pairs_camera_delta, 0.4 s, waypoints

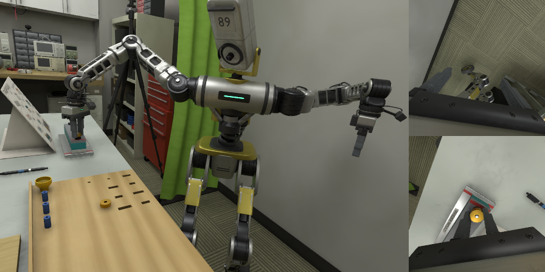R -530 -10 999, -11 95 30, -17 28 -94, 27. L 535 45 832, -11 95 30, -60 18 -78, 110. Base. Camera 441, 11 -95 -30

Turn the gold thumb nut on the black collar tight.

R: position x=+0 y=+0 z=-1 rotation rx=-5.3 ry=+46.6 rz=+14.7 grip=-10 | L: position x=+0 y=+0 z=+0 rotation rx=-0.1 ry=+0.5 rz=+0.2 | base forward=+0 left=+0 turn_left=+0.0
